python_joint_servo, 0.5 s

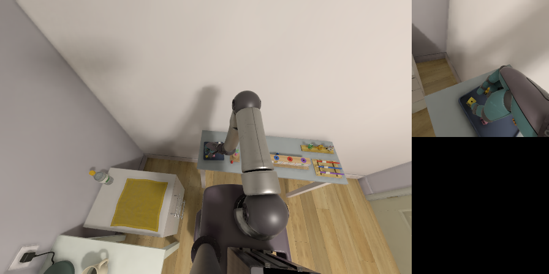R joints -8 81 3 100 -46 -38 20, 446 185 52, -16 20 -97, 79 61 0, 10, tips 15 29 124, 15 65 126, 6 43 74, -10 40 66, -22 39 60. Torso joints 887. Base. Head 5 59. Camera 11 161 997, 52 5 -85, 9 -100 0
arm.servo_j([-0.133, 1.407, 0.048, 1.745, -0.797, -0.661, 0.353])
arm.gripper.move(0.010)
arm.move_thumb(0.015, 0.029, 0.124)
arm.move_index(0.015, 0.065, 0.126)
arm.move_middle(0.006, 0.043, 0.074)
arm.move_ring(-0.010, 0.040, 0.066)
arm.move_little(-0.022, 0.039, 0.060)
torso.move(0.887)
base.move(0.000, 0.000, 0.000)
head.move(0.089, 1.022)

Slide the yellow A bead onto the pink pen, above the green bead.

arm.servo_j([-0.149, 1.483, 0.049, 1.684, -0.759, -0.671, 0.332])
arm.move_middle(0.006, 0.043, 0.075)
arm.move_little(-0.021, 0.039, 0.059)
